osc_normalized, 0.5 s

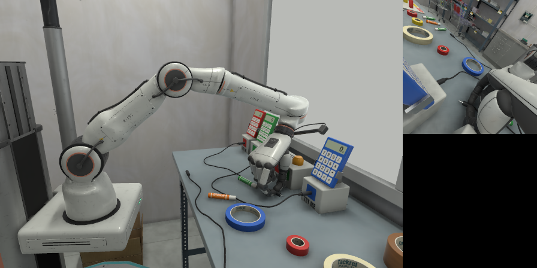R 642 -16 -2, 6 -9 -99, -84 -54 -1, 0, tips 23 56 153, 27 79 156, 9 62 91, -14 58 81, -30 58 74. Base. Camera 381 -712 401, 4 96 -27, 100 -4 0

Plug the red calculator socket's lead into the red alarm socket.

[0.033, 0.044, 0.493, -0.001, -0.006, 0.338, 1.00, 0.000, 0.000, 0.000, 0.000, 0.000, 0.000, 0.000, 0.009, -0.012, -0.003, 0.015, -0.009, -0.002, 0.004, -0.006, 0.000, 0.000, 0.000]
